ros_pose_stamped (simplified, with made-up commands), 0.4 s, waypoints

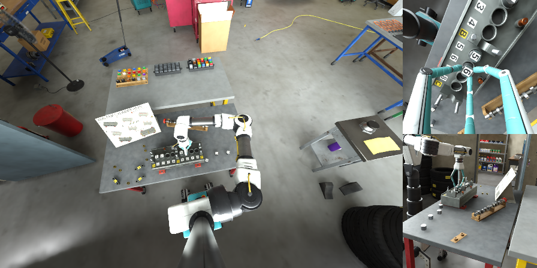R 434 15 155, 0 0 -100, 100 -4 0, 25, tips 0 -28 199, 13 7 199, -12 7 198. Base. Camera 44 -20 1144, 45 -10 -89, -23 -97 0
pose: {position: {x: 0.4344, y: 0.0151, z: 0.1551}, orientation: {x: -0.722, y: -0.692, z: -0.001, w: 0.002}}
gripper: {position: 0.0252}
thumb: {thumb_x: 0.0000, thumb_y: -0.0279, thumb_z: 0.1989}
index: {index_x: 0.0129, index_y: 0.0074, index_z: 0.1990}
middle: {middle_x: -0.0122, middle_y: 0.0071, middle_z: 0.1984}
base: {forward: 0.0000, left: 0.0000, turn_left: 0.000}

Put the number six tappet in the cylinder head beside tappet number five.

pose: {position: {x: 0.4356, y: 0.0145, z: 0.1352}, orientation: {x: -0.715, y: -0.699, z: -0.001, w: 0.003}}
gripper: {position: 0.0105}
thumb: {thumb_x: 0.0000, thumb_y: -0.0102, thumb_z: 0.1939}
index: {index_x: -0.0067, index_y: -0.0080, index_z: 0.1899}
middle: {middle_x: 0.0059, middle_y: -0.0055, middle_z: 0.1904}
base: {forward: 0.0000, left: 0.0001, turn_left: 0.000}
